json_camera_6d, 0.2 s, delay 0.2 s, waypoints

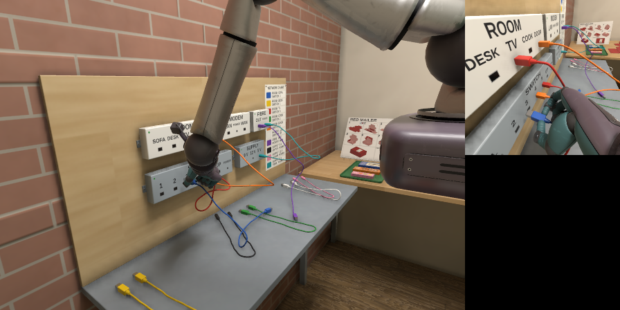R -121 87 803, -52 66 55, 56 -22 80, 3, tips 19 35 107, 18 60 108, 7 45 63, -10 43 56, -22 42 51. Base. Camera 1278, -4 -97 -24
{"arm": {"position": [-0.121, 0.087, 0.803], "rotation": [-0.645, -0.719, 0.259, 0.563, -0.218, 0.797], "gripper": 0.003, "thumb": [0.019, 0.035, 0.107], "index": [0.018, 0.060, 0.108], "middle": [0.007, 0.045, 0.063], "ring": [-0.010, 0.043, 0.056], "little": [-0.022, 0.042, 0.051]}, "base": [0.000, 0.000, 0.000]}

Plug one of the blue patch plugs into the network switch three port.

{"arm": {"position": [-0.110, 0.104, 0.831], "rotation": [-0.645, -0.719, 0.260, 0.564, -0.218, 0.797], "gripper": 0.000, "thumb": [0.022, 0.060, 0.088], "index": [0.024, 0.035, 0.089], "middle": [0.007, 0.044, 0.063], "ring": [-0.010, 0.043, 0.056], "little": [-0.022, 0.042, 0.051]}, "base": [0.001, 0.000, 0.001]}
